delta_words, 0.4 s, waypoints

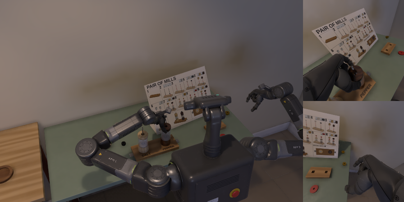R 535 990 1174, -39 92 -3, -7 0 100, 44, tips 16 6 124, 15 87 126, 6 43 74, -10 41 66, -21 40 59. L 52 1020 1039, 39 92 -1, -3 0 -100, 32, tips 15 -15 124, 15 -79 126, 7 -45 63, -10 -42 56, -22 -42 51. Base. Camera 1164, -1 63 78, 100 2 0

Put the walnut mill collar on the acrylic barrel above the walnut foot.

R right 0 tipaway 0 open 1t500499500i500500500m500500499r500500500l499500499 L down 5 near 1 close 15t501488499i501512499m500500500r500500500l501500500 B500500500
